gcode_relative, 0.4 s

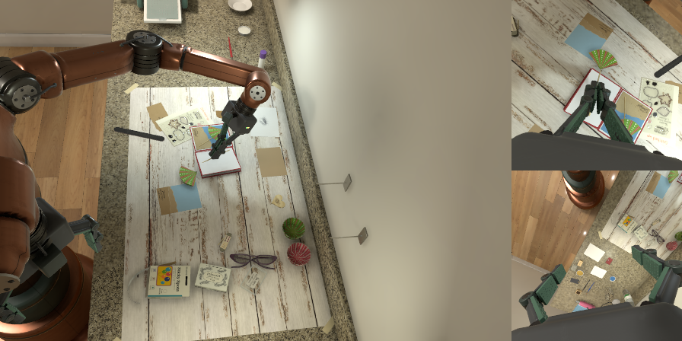R 510 19 487, 0 0 -100, 0 100 0, 138. L 349 627 70, -15 -49 -86, -95 30 -1, 2. Camera 846 -28 1197, -26 50 -82, 79 60 12

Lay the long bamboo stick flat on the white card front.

T2 G91 G1 X-1.0 Y6.2 Z-36.0 A-0.1 B0.1 C-5.5 S0.0
